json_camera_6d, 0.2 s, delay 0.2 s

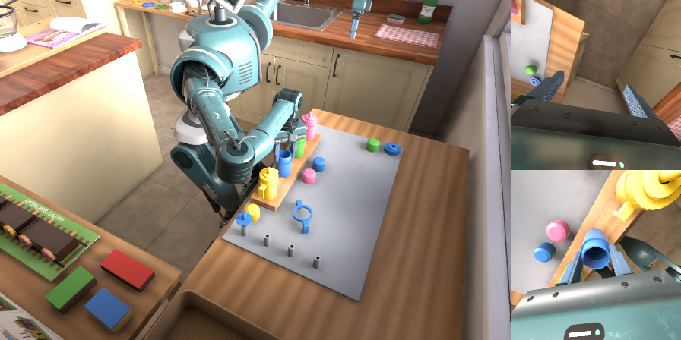R 97 -49 1056, -1 74 68, -95 21 -24, 47. L 400 -569 1286, 0 74 68, 31 -64 70, 110. Base. Camera 791, 0 -74 -68
{"right": {"position": [0.097, -0.049, 1.056], "rotation": [0.320, 0.643, -0.696, -0.947, 0.210, -0.242], "gripper": 0.047}, "left": {"position": [0.400, -0.569, 1.286], "rotation": [-0.952, -0.209, 0.222, 0.305, -0.644, 0.702], "gripper": 0.110}, "base": [0.000, 0.000, 0.000]}

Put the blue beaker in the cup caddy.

{"right": {"position": [0.097, -0.048, 1.057], "rotation": [0.320, 0.643, -0.696, -0.948, 0.210, -0.241], "gripper": 0.062}, "left": {"position": [0.400, -0.569, 1.286], "rotation": [-0.952, -0.210, 0.222, 0.305, -0.644, 0.702], "gripper": 0.110}, "base": [0.000, 0.000, 0.000]}
